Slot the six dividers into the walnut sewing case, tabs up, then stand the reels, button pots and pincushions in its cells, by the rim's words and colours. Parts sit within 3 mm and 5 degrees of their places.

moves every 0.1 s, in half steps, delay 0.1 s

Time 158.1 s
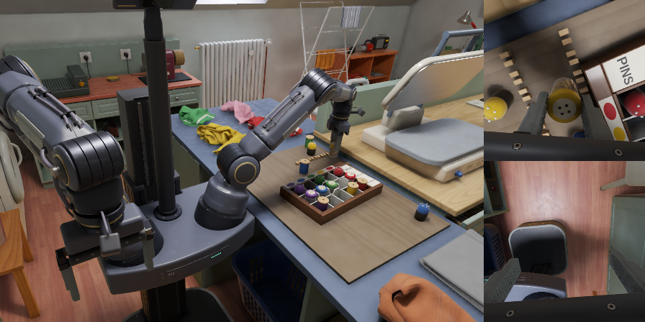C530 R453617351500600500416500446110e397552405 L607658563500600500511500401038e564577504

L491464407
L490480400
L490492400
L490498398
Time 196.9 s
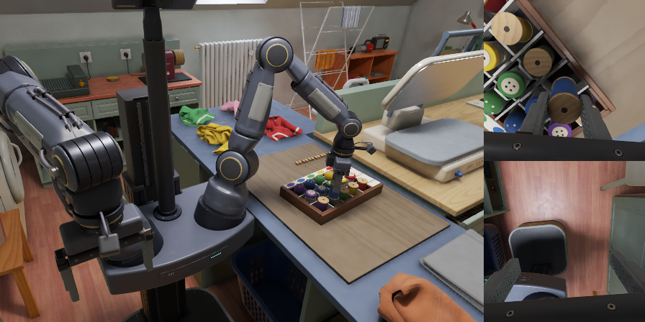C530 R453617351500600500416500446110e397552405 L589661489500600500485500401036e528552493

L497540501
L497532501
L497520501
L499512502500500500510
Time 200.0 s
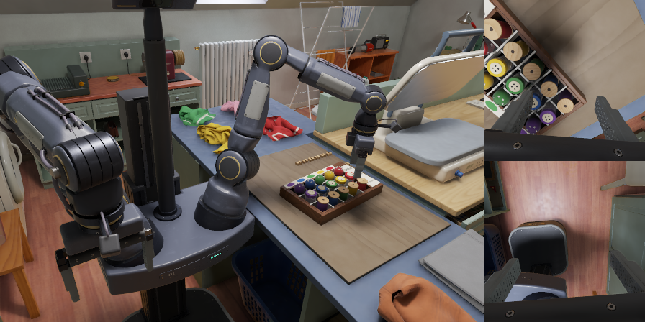C530 R453617351500600500416500446110e397552405 L598635480500600500485500401083e526552495

hold
hold
hold
hold
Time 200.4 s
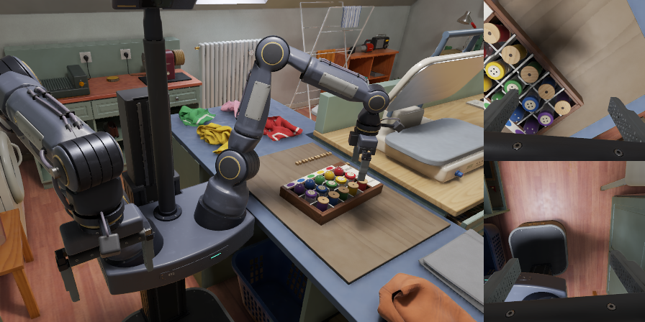C530 R453617351500600500416500446110e397552405 L599635479500600500485500401110e526552494

hold
hold
hold
hold
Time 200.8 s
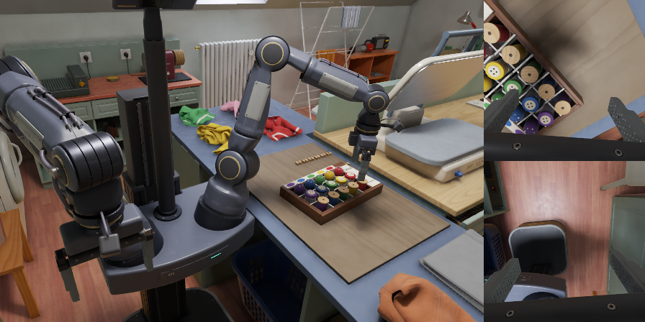C530 R453617351500600500416500446110e397552405 L599635479500600500485500401110e526552494

hold
hold
hold
hold
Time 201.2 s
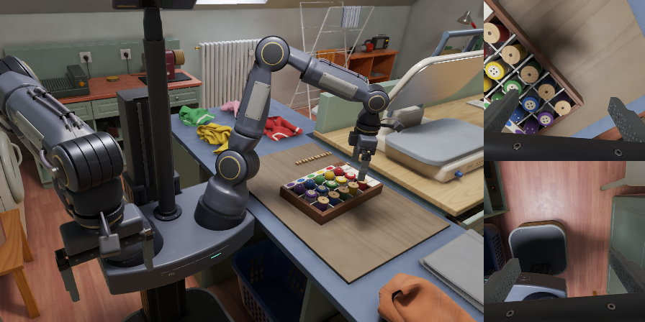C530 R453617351500600500416500446110e397552405 L599635479500600500485500401110e526552494

done
